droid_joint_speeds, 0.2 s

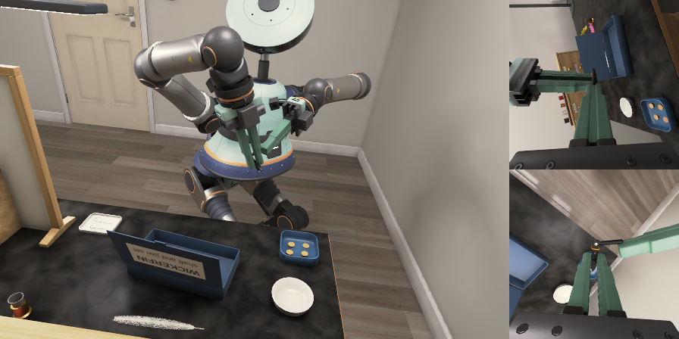R joints -26 133 35 67 144 -98 18, 447 -361 182, 8 33 -94, 16 93 33, 8. L joints 115 -9 -90 71 103 -26 102, 430 -316 193, 24 -90 -37, -9 36 -93, 0. Torso joints 57. Camera 867 -733 473, -65 58 -49, 63 77 8

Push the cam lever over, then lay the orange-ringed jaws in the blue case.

[0.01, -0.01, 0.00, 0.01, 0.00, 0.00, 0.00, 1.00, 0.13, 0.01, -0.09, 0.15, -0.13, 0.10, 0.32, 1.00, 0.000]
